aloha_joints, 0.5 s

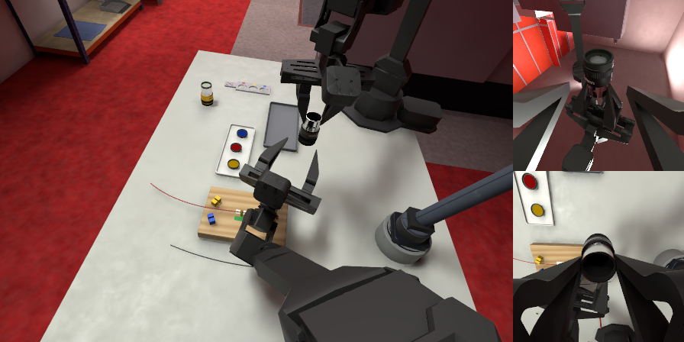R joints 63 14 74 2 89 -41, 251 -75 212, -1 6 -100, -97 -24 0, 31. L joints 52 34 110 135 86 -156, 262 -29 173, -19 -91 36, 98 -18 4, 58. Camera 270 367 552, 11 -64 -76, -96 -27 9
[0.916, 0.596, 1.917, 2.357, 1.502, -2.724, 0.88, 1.101, 0.242, 1.293, 0.040, 1.560, -0.713, 0.47]

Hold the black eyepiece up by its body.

[0.975, 0.608, 1.823, 2.359, 1.364, -2.647, 0.88, 1.101, 0.242, 1.292, 0.040, 1.560, -0.713, 0.32]
